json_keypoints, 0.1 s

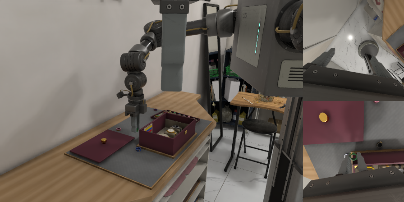R 507 -163 92, 1 0 -100, -32 -95 0, 22. L 396 511 492, 0 0 -100, 0 -100 0, 110. Base. Camera 408 815 552, 3 -95 -32, -100 -4 2
{"right": {"points": [505.6, -162.9, 211.8, 513.4, -143.2, 91.8, 500.1, -182.6, 91.7]}, "left": {"points": [396.4, 511.6, 612.3, 396.3, 446.5, 492.4, 396.2, 576.5, 492.3]}, "base": [0.0, 0.0, 0.000]}

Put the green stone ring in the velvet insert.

{"right": {"points": [473.2, -224.6, 241.6, 477.0, -215.0, 121.7, 469.6, -233.6, 121.6]}, "left": {"points": [395.9, 511.5, 612.3, 395.9, 446.5, 492.4, 395.8, 576.5, 492.3]}}
